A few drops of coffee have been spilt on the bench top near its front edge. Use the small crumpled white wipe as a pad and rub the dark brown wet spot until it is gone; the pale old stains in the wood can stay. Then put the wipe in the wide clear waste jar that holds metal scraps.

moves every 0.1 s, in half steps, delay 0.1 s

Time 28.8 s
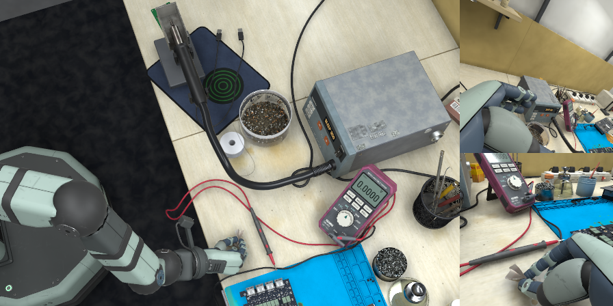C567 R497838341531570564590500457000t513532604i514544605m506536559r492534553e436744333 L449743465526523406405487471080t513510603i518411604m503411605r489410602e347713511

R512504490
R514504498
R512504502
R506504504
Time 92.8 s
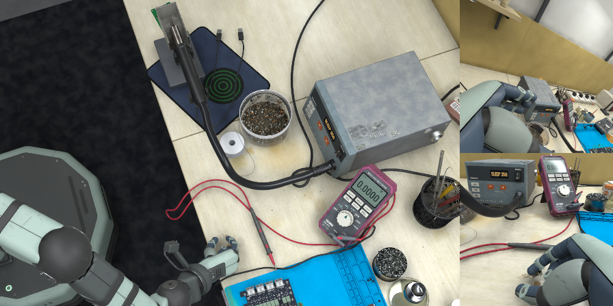C567 R487834339496570571600500506007t512526605i513554605m506537562r492534556e430751315 L449743464526523406405487471080t513510603i518411604m503411605r489410602e347713511

R494524492
R502518498
R502512502
R504506502
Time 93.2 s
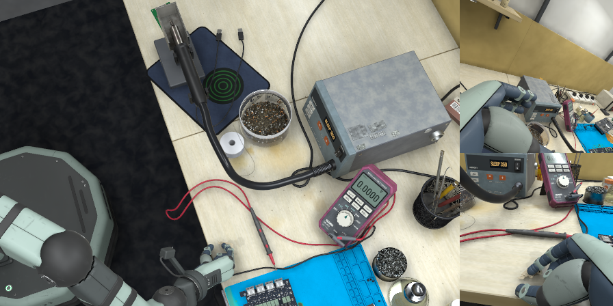C567 R486837338496570571600500506007t513526605i513554605m506537562r492534556e429754315 L449743464526523406405487471080t513510603i518411604m503411605r489410602e347713511

hold
Rt500499500
hold
Rt500498500i500501500
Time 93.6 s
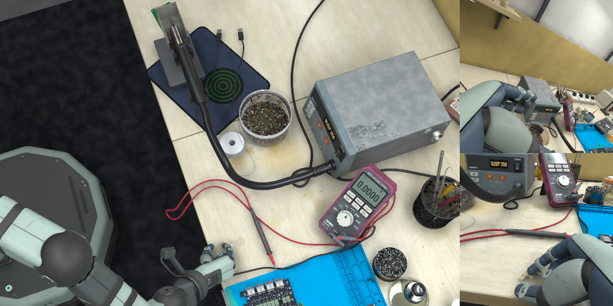C567 R486837338496570571600500506007t513525605i513554605m506537562r492534556e429754315 L449743464526523406405487471080t513510603i518411604m503411605r489410602e347713511

R504504500t499494499i499505500
R506504500t499489499i499508500
R508504500t499485499i500511500
R508504500t500486500i500511500
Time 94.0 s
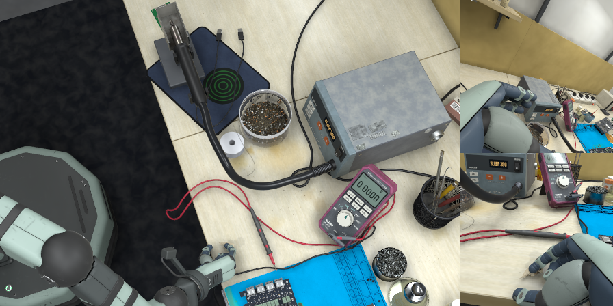C567 R487837338496570571600500506017t512518604i512559605m506537562r492534556e429754315 L449743464526523406405487471080t513510603i518411604m503411605r489410602e347713511

R510504500t500494501i500510500
R510504500t500500501i500507500
R510504500
R508504500i500501500
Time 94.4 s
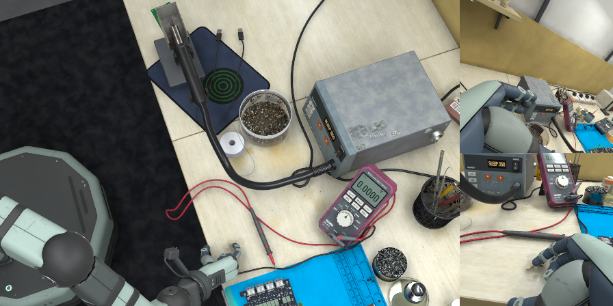C567 R488838338496570571600500506031t512510605i513570605m506537562r492534556e429755315 L449743464526523406405487471080t513510603i518411604m503411605r489410602e347713511

R508504500i500499500
R508504500i500497500
R510504500
R510504500t500502500
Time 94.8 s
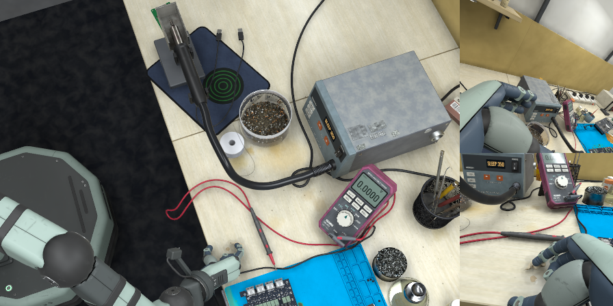C567 R490838338495570571600500506030t512509605i513568605m506537562r492534556e429757315 L449743464526523406405487471080t513510603i518411604m503411605r489410602e347713511

R508500500t501509499i501493500m500500499r500500499
R506496500t501517498i501487499m500500497r500500497
R506492500t501522496i501483497
R502492500t500496500i499506500m500500501r500500501
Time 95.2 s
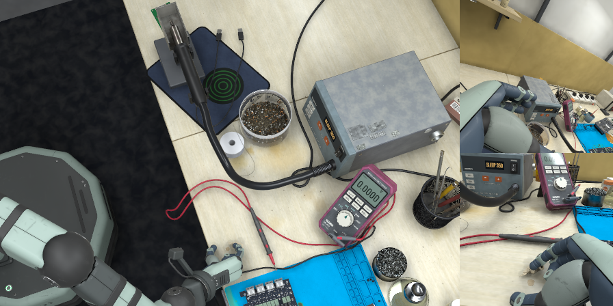C567 R490837338496570571600500506016t513519604i514559605m506537561r492534554e429756315 L449743464526523406405487471080t513510603i518411604m503411605r489410602e347713511

hold
hold
hold
hold
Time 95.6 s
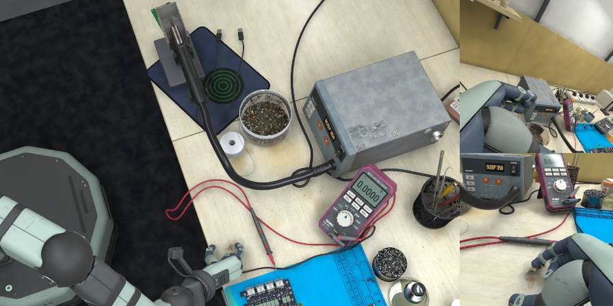C567 R490835338496571571600500506027t513512604i513567605m506537562r492534555e429755315 L449743464526523406405487471080t513510603i518411604m503411605r489410602e347713511

R500502502500502502500
R490500504498508506500
R480498508498514512500
R472500508498516516500
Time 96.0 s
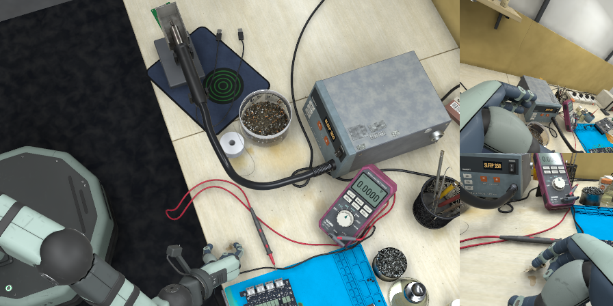C567 R489835338496571571600503502028t513511604i513567605m505537562r492534555e430752315 L449743464526523406405487471080t513510603i518411604m503411605r489410602e347713511

R472506506498516516500
R484512504498510510500
R496514502
R502512502500500502500
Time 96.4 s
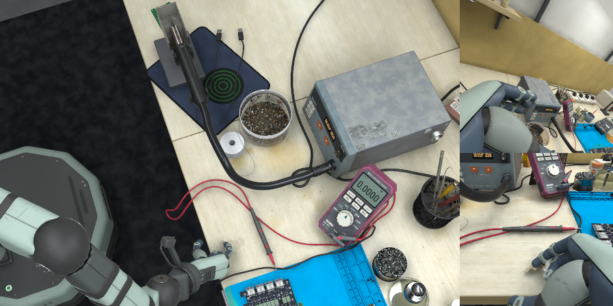C567 R484836339496571570599512493028t513511604i513567605m505537562r492534555e430744317 L449743465526523406405487471080t513510603i518411604m503411605r489410602e347713511

R504510500
R502506500
hold
hold
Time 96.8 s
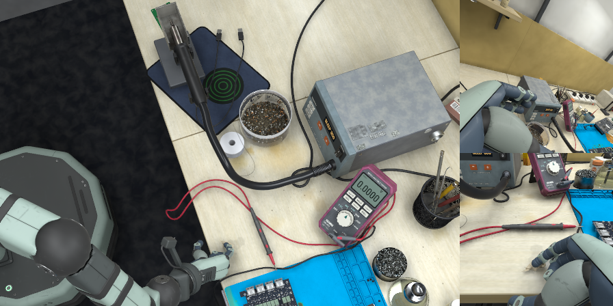C567 R484837339496571570599512493028t513511604i513567605m505537562r492534555e430745317 L449743464526523406405487471080t513510603i518411604m503411605r489410602e347713511

hold
R504506500
R504508500
R508508500
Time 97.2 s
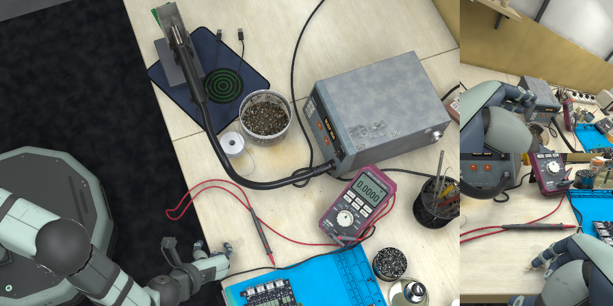C567 R484837339496571570599512493028t513511604i513567605m505537562r492534555e430745317 L449743464526523406405487471080t513510603i518411604m503411605r489410602e347713511

R512508498i499502500
R516508498
R516506496i499504501
R516506496i499505501
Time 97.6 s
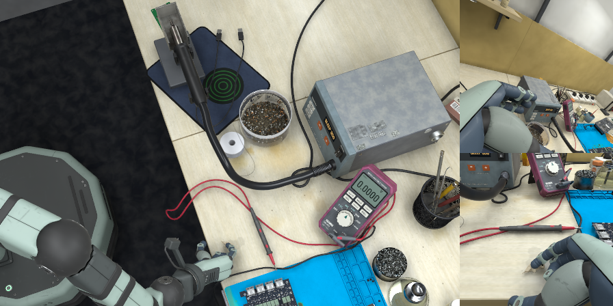C567 R486837339496571571599512494027t513511604i513564605m505537562r492534555e431747317 L449743465526523406405487471080t513510603i518411604m503411605r489410602e347713511

R516508496i499505500
R516508496i499506500
R516508496
R518508496i498507500
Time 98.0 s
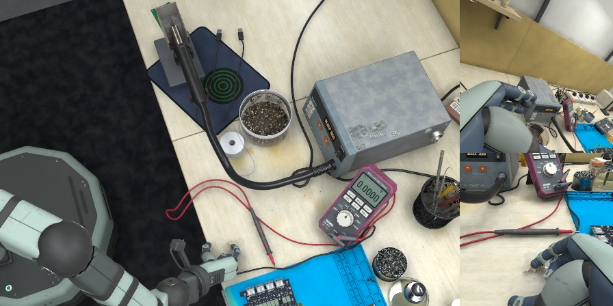C567 R489837338496571571599512494027t513511604i513565605m505537562r492534555e431748317 L449743465526523406405487471080t513510603i518411604m503411605r489410602e347713511

R518506496
R514504496i498507500
R510500498
R508494498
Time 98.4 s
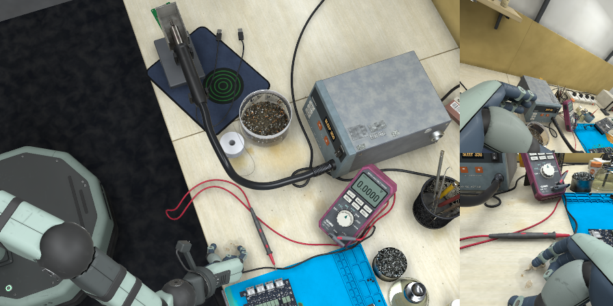C567 R491837337496571570599512494029t513511604i513569606m505537562r492534555e431750317 L449743465526523406405487471080t513510603i518411604m503411605r489410602e347713511

R506488500
R504490500i501498500
Ri501496500
Ri501496500
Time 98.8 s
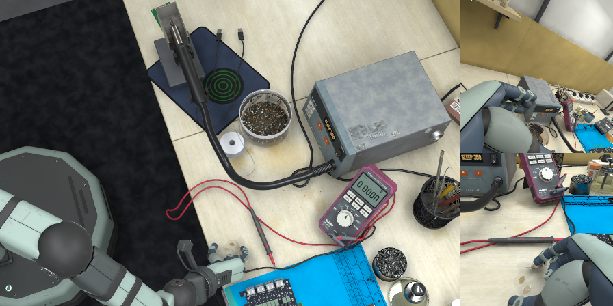C567 R492834337496571570599512493030t513511604i512570605m505537562r492534555e430748317 L449743464526523406405487471080t513510603i518411604m503411605r489410602e347713511

hold
hold
R486498502i500499500
R468494504
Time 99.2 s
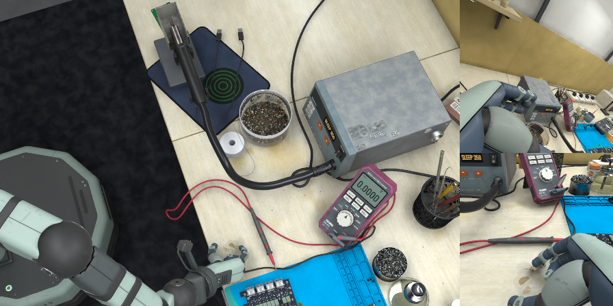C567 R492834337496571570599512493029t513511604i513568605m505537562r492534555e430748317 L449743464526523406405487471080t513510603i518411604m503411605r489410602e347713511

R460494509
R462498513
R478502508
hold
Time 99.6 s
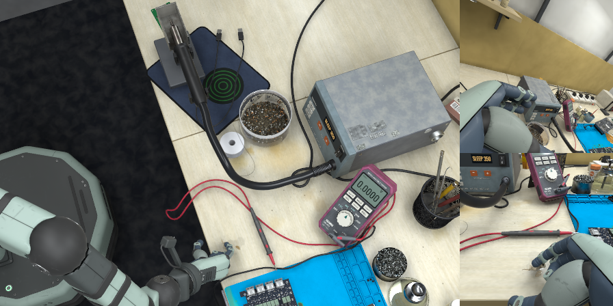C567 R483833339496571570599512493028t513511604i513568605m505537562r492534555e430742317 L449743464526523406405487471080t513510603i518411604m503411605r489410602e347713511

hold
Rm500499500
Rm499500502
hold
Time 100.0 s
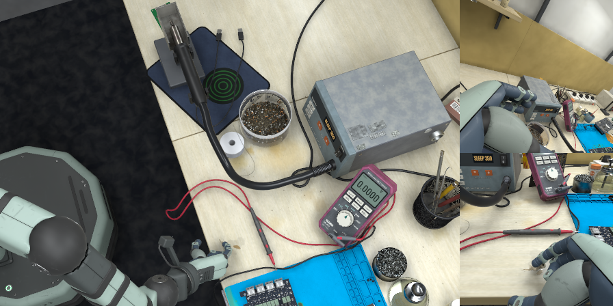C567 R483833339496571570599512493028t513511604i513568605m505536562r492534555e430741317 L449743464526523406405487471080t513510603i518411604m503411605r489410602e347713511

hold
Rm500500502
hold
hold
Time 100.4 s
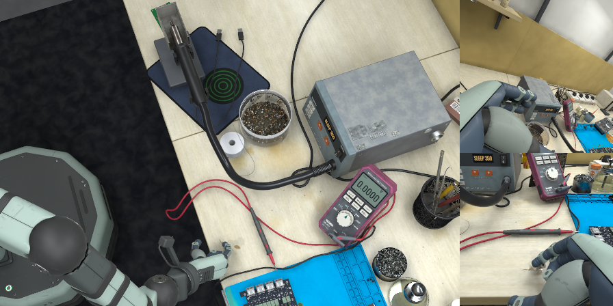C567 R483833339496571570599512493028t513511604i513568605m505537565r492534555e430741317 L449743464526523406405487471080t513510603i518411604m503411605r489410602e347713511

Rm500501502
hold
hold
Rm500504508
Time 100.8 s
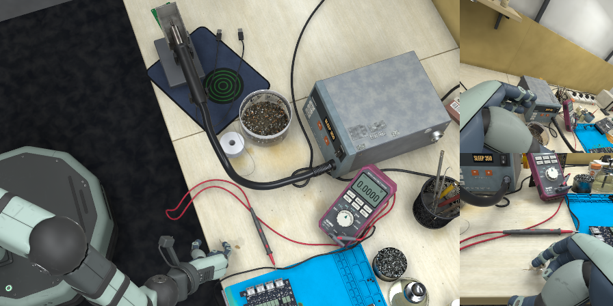C567 R483833339496571570599512493028t513511604i513568605m505537567r492534555e430741317 L449743464526523406405487471080t513510603i518411604m503411605r489410602e347713511

hold
Rm499504508
Rm499505507
Rm500506507
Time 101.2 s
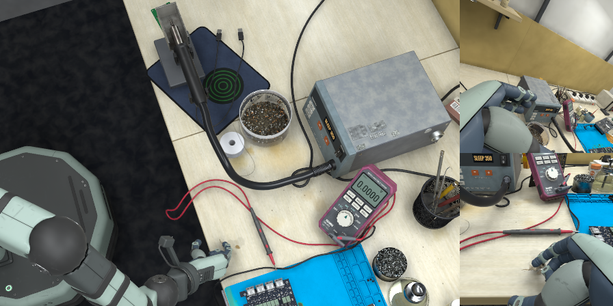C567 R483833339496571570599512493030t513511604i513568605m504541575r492534555e430741317 L449743464526523406405487471080t513510603i518411604m503411605r489410602e347713511

Rm500507507
Rm500496502
Rm500496502
Rm500507506
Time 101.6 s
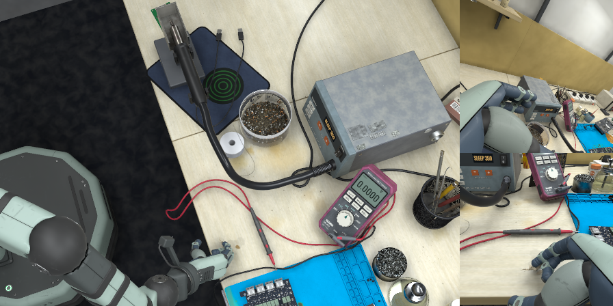C567 R483833339496571570599512493032t513511604i513567606m504544583r492534555e430741317 L449743464526523406405487471080t513510603i518411604m503411605r489410602e347713511

Rm500508507
Rm500509507
Rm500510506
Rm500510505
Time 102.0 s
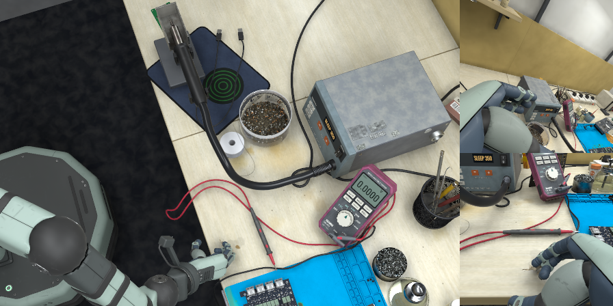C567 R483833339496571570599512493036t513511604i513568605m504552590r492534555e430741317 L449743464526523406405487471080t513510603i518411604m503411605r489410602e347713511

Rm500511505
Rm500511504
Rm500508503
Rm500506503
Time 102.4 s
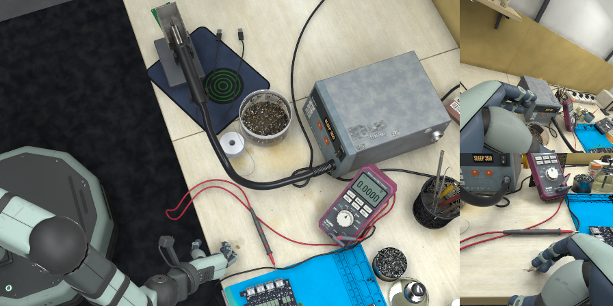C567 R483833339496571570599512493042t513511604i513568605m504566597r492534555e430741317 L449743464526523406405487471080t513510603i518411604m503411605r489410602e347713511

Rm500504503
Rm500504503
Rm500504503
Rm500504502
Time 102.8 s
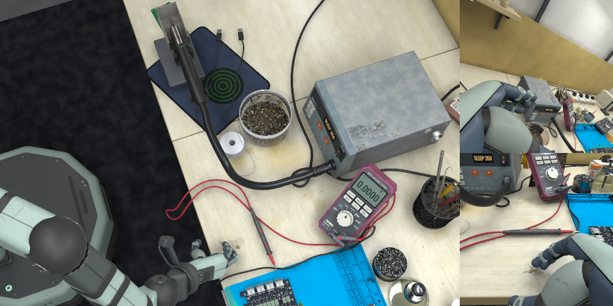C567 R483833339496571570599512493045t513511604i513568605m503571600r492534555e430741317 L449743464526523406405487471080t513510603i518411604m503411605r489410602e347713511

Rm500504502
Rm500504502
Rm500504502
Rm500504502
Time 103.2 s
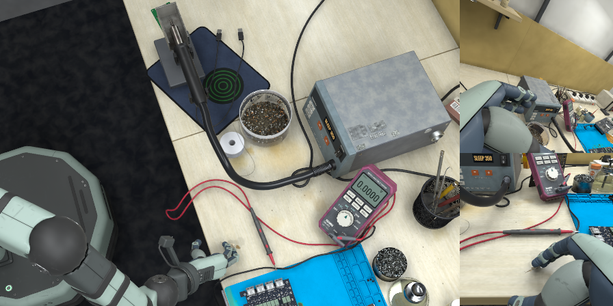C567 R483833339496571570599512493048t513511604i513568605m503577604r492534555e430741317 L449743464526523406405487471080t513510603i518411604m503411605r489410602e347713511

Rm500504502
hold
hold
Ri503499500
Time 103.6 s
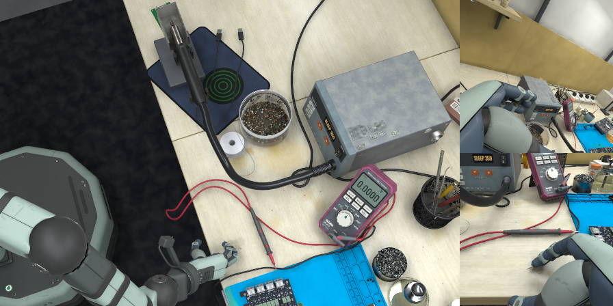C567 R483833339496571570599512493050t513511604i513568605m503581605r492534555e430741317 L449743464526523406405487471080t513510603i518411604m503411605r489410602e347713511

Ri505491501
Ri505492501
Ri503492500
Ri501491499
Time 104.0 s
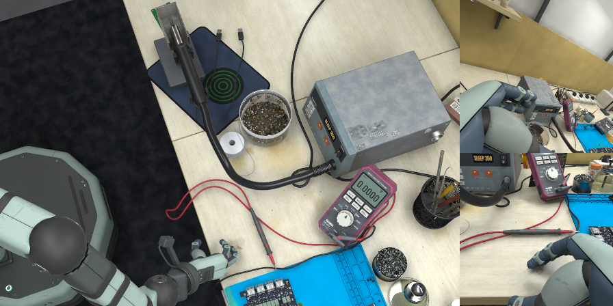C567 R483833339496571570599512493046t513511604i518559606m503581605r492534555e430741317 L449743464526523406405487471080t513510603i518411604m503411605r489410602e347713511

Ri500491499
hold
hold
hold
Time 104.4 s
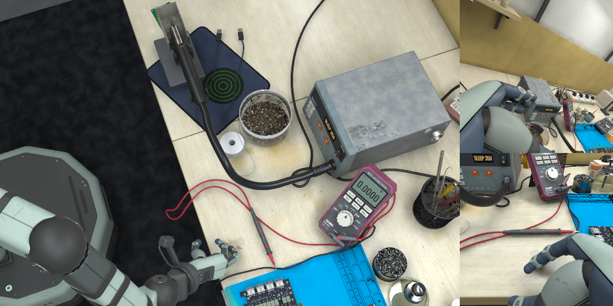C567 R483833339496571570599512493042t513511604i518551605m503581605r492534555e430741317 L449743464526523406405487471080t513510603i518411604m503411605r489410602e347713511

R502494502t500506500i496508500m500479494
R504486502t500502500i496515500m502456467
R518488500502492494500m502461462
R532494500506486486500i498508500
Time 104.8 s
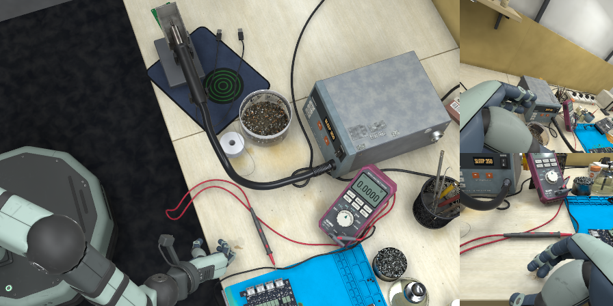C567 R484831339496571571599512494026t513514604i515561606m504545587r492534555e429740317 L449743465526523406405487471080t513510603i518411604m503411605r489410602e347713511

R540502499506484484500i498503500
R538506499506484484500m500498494
R524506500504490490500m500500495
hold
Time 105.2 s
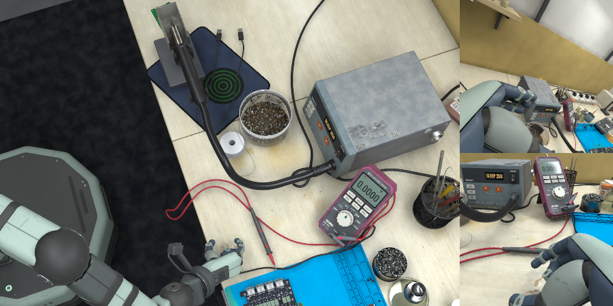C567 R491830339495569573600501506025t513513604i513566605m505536565r492534555e429749314 L449743464526523406405487471080t513510603i518411604m503411605r489410602e347713511

hold
hold
R502516496498500500500t500502500i500498500
R500528492496500500500t500501500
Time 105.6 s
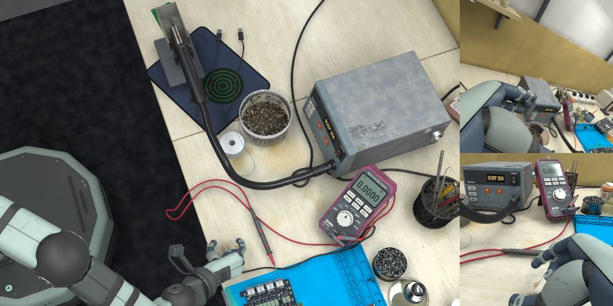C567 R491830339496568573600500506025t513513604i512566605m505537562r492534555e429751314 L449743464526523406405487471080t513510603i518411604m503411605r489410602e347713511

R498530492496500500500t500510499i501490499m500500499r500500499
R500528498496500500500t500501500i500498500m500499500r500500501
R502522500t500503500i500496500r500500501
R502516502t500498500i500502500m500500501
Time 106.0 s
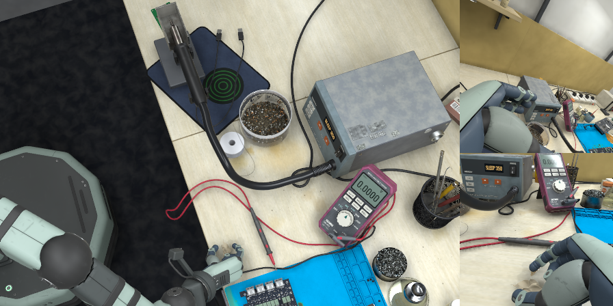C567 R490836337495570571600500506017t513518604i513560605m505536562r492534555e429755314 L449743464526523406405487471080t513510603i518411604m503411605r489410602e347713511

R502510500i500501500
Rt500499500
hold
hold
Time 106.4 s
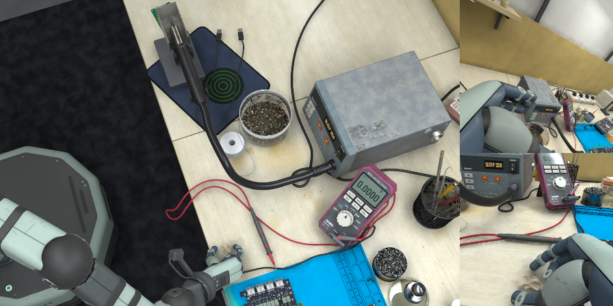C567 R490837337496570571600500506019t513517604i513561605m505536563r492534556e429756314 L449743464526523406405487471080t513510603i518411604m503411605r489410602e347713511

R504504500t500503500i500497500
Rt500506500i500493500
R504504500t500509500i500490500
Rt500509500i500495500
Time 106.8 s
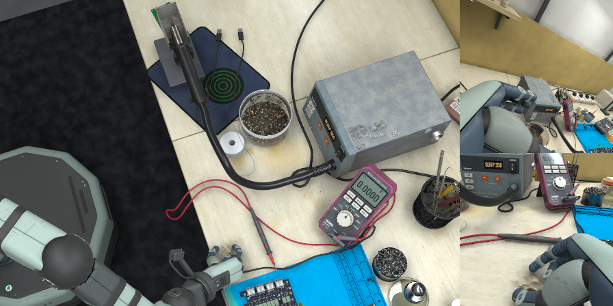C567 R491837337496570571600500506011t513522604i513555606m505536563r492534556e429757314 L449743464526523406405487471080t513510603i518411604m503411605r489410602e347713511

Rt500503500i500495500
Rt500502500
Rt500499500m500500499r500500499
Rt500501500i500498499
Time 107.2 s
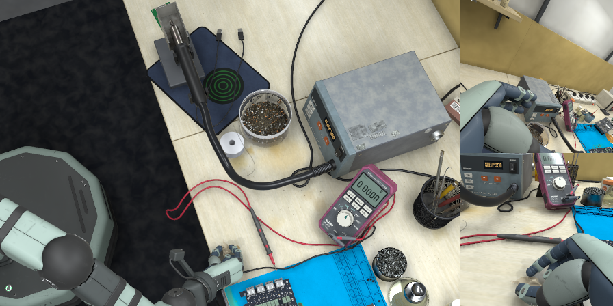C567 R491837337496570571600500506005t513526604i513551606m505537563r492534556e429757314 L449743464526523406405487471080t513510603i518411604m503411605r489410602e347713511

Ri500500499
Ri500498500
R508504500m500500499
R514504502r500500499
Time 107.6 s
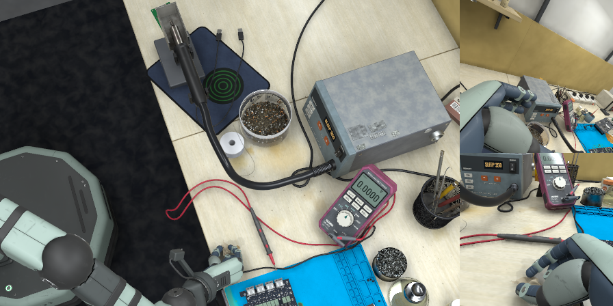C567 R491837337496570571600500506003t513527604i513549605m505537562r492534555e429757314 L449743464526523406405487471080t513510603i518411604m503411605r489410602e347713511

R514504504t500501500i500502500m500500501r500500501
R514504506m500500501r500500501
R512504508i500502500
R510504508
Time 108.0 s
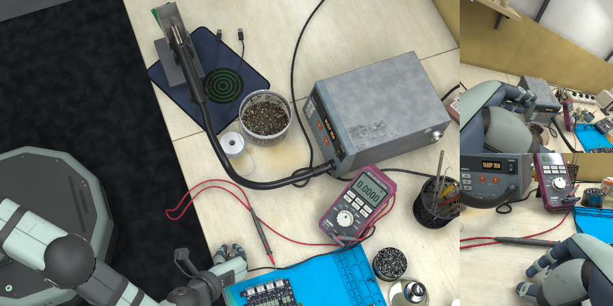C567 R493837338496570571600500506003t513528604i513550605m505537562r492534556e429759315 L449743464526523406405487471080t513510603i518411604m503411605r489410602e347713511

R506504506
R504504504
R504504502
R506504500
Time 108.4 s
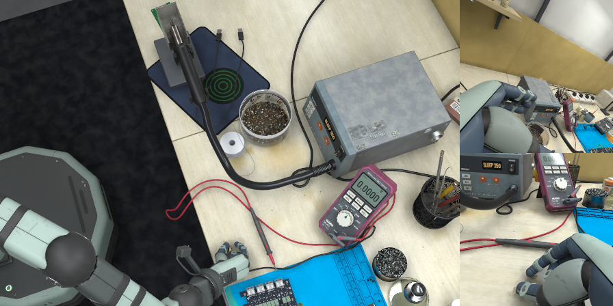C567 R494837339496570571600500506003t513528604i513551605m505537562r492534556e429759316 L449743464526523406405487471080t513510603i518411604m503411605r489410602e347713511

R506504498
R508504496
R512504496
R514504498
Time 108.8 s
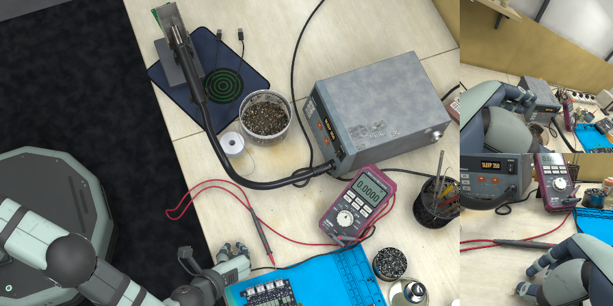C567 R495837338496570571600500506003t513528604i513551605m505537562r492534556e429760315 L449743464526523406405487471080t513510603i518411604m503411605r489410602e347713511

R512504502
R512504504
R510502504
R508504504
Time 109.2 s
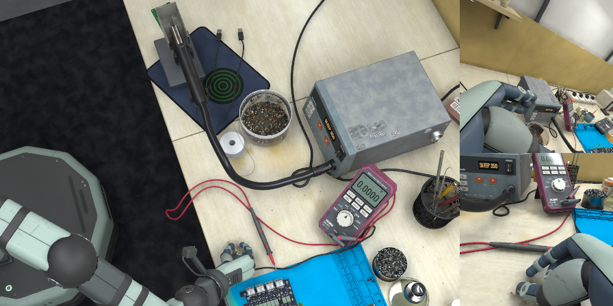C567 R497837338496571571600500506003t513528604i513551605m505537562r492534556e429762316 L449743464526523406405487471080t513510603i518411604m503411605r489410602e347713511

hold
R504504502
R502504500
R500504498
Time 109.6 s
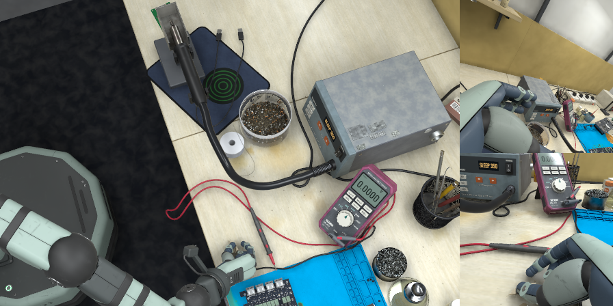C567 R497837339496570571600500506003t513528604i513551605m505537562r492534556e429762316 L449743464526523406405487471080t513510603i518411604m503411605r489410602e347713511

R502504496
R504504496
R506504496
R508504496
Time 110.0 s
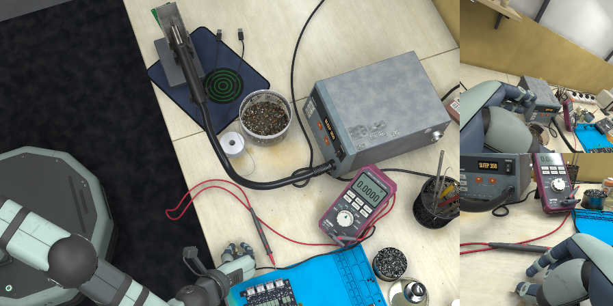C567 R497837338496570571600500506003t513528604i513551605m505537562r492534556e429762316 L449743464526523406405487471080t513510603i518411604m503411605r489410602e347713511

R508504498
R508504502
R506504504
R504504506
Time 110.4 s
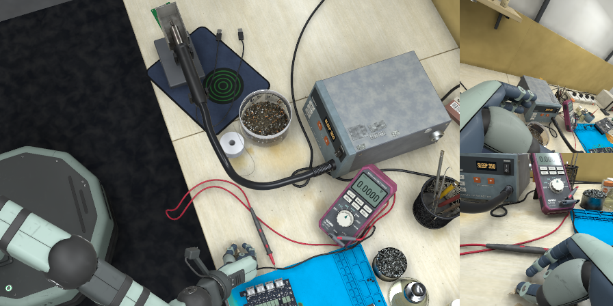C567 R498837338496570571600500506003t513528604i513551605m505537562r492534556e429763316 L449743464526523406405487471080t513510603i518411604m503411605r489410602e347713511

R502504504
R500504504
R498504502
R496502500
